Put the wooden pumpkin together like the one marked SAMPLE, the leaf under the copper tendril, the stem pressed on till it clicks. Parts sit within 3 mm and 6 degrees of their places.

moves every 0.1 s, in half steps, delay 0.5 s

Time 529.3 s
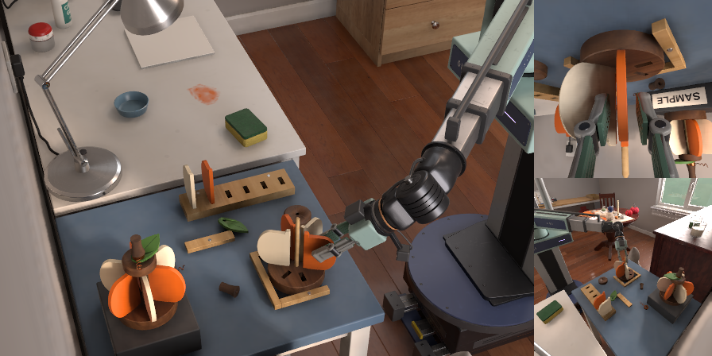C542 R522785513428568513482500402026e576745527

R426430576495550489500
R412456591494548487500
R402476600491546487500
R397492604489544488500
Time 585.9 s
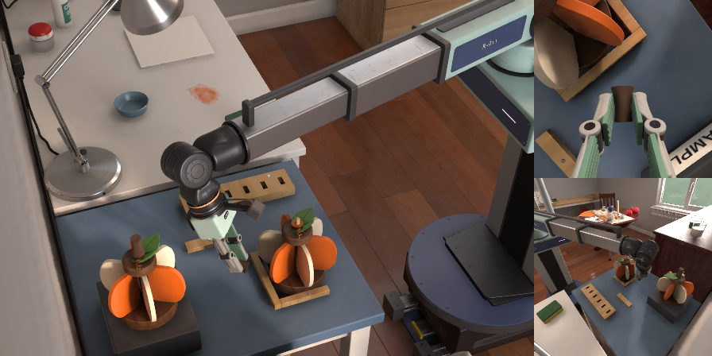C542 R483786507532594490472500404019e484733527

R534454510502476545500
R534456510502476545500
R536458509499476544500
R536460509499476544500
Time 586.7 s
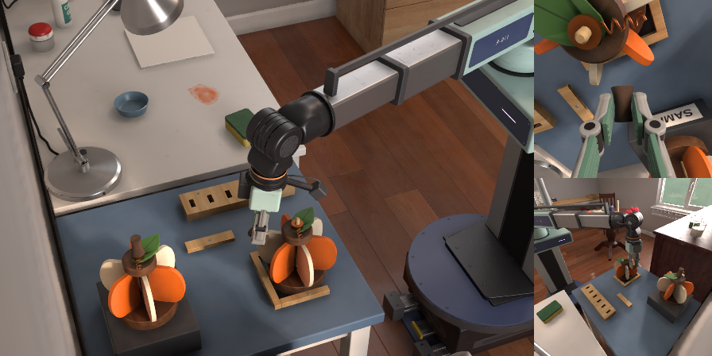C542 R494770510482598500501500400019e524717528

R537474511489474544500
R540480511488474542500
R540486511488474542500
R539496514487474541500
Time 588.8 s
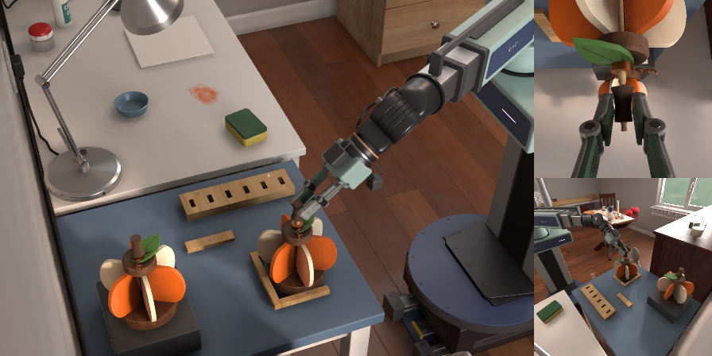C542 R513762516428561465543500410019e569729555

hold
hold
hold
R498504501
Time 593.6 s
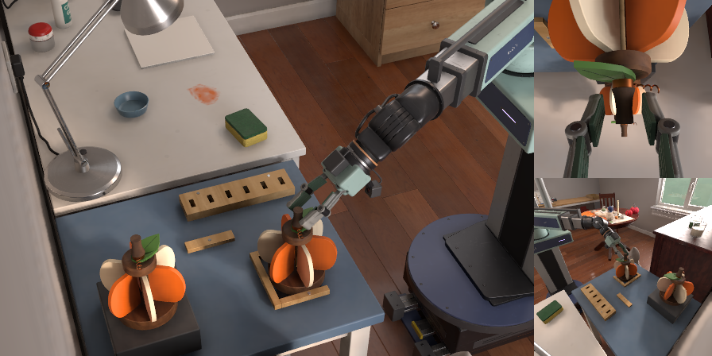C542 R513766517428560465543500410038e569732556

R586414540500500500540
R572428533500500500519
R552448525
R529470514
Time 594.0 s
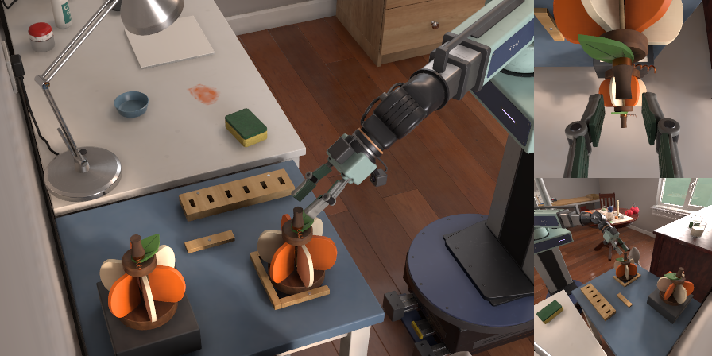C542 R516759518428560465543500410039e572726557

hold
hold
hold
hold
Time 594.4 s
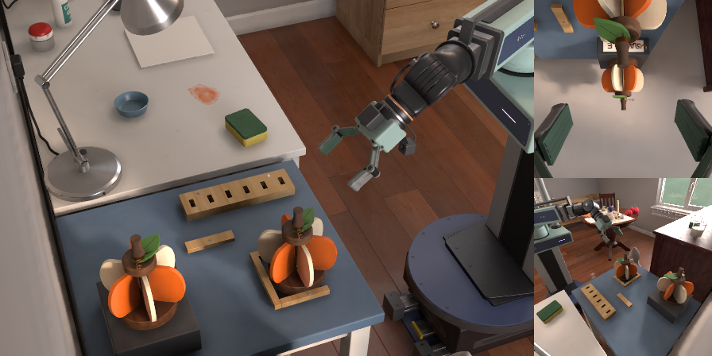C542 R529745524428560465543500410096e584716564

hold
hold
hold
hold
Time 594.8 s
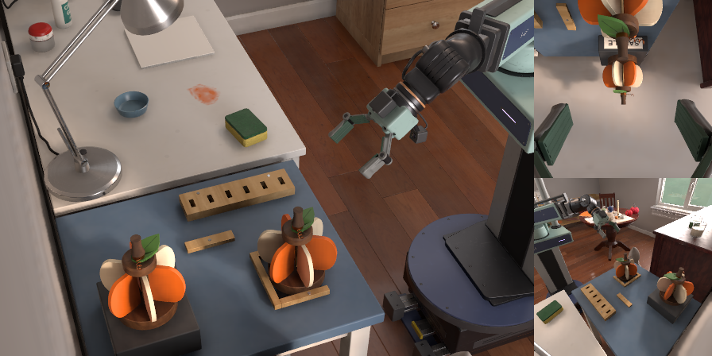C542 R532741526428560465543500410096e587713566

hold
hold
hold
hold
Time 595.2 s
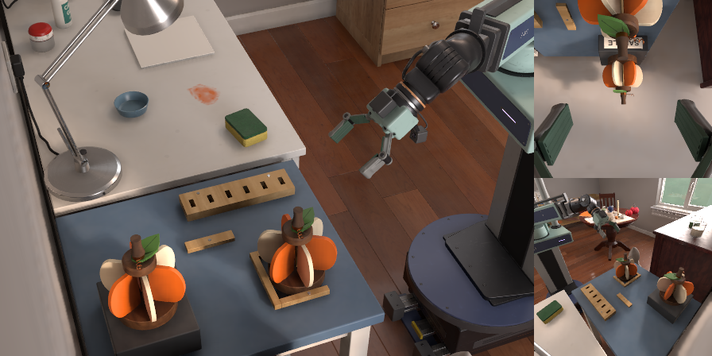C542 R532741526428560465543500410096e587713566

hold
hold
hold
hold
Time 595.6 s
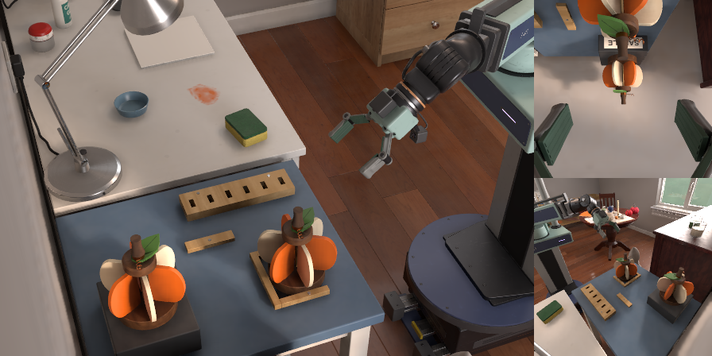C542 R532741526428560465543500410096e587713566

done
